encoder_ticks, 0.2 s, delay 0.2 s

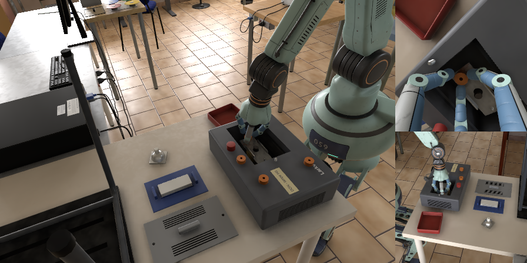R joints 17 4 131 -16 32 -92, 308 -151 81, 0 -21 -98, 2 98 -21, 26, tips 0 -22 147, 18 10 146, -18 10 146. Torso joints 138. Base. Camera 825 254 664, -46 -60 -65, -74 67 -9
2241,2093,3537,1866,2409,1002,26,0,-22,147,18,10,146,-18,10,146,138,0,0,2048

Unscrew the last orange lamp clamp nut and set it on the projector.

2258,2156,3436,1951,2561,1519,29,0,-23,147,19,11,146,-19,10,146,138,0,0,2048
